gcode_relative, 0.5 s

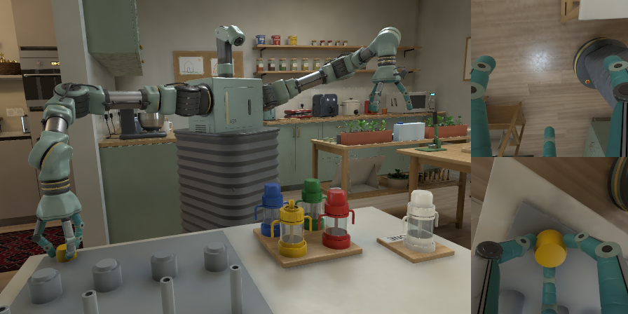R 179 -695 31, 0 0 -100, 46 89 0, 38, tips 0 -27 146, 24 14 146, -23 13 147. L 526 338 336, 0 0 -100, 0 -100 0, 142, tips 0 82 147, 71 -41 147, -71 -41 147. Base. Camera 1006 -870 373, -72 67 -17, 68 73 -4

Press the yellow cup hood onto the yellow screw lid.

T1 G91 G1 X36.0 Y35.8 Z40.0 A0.0 B0.1 C2.1 S23.5
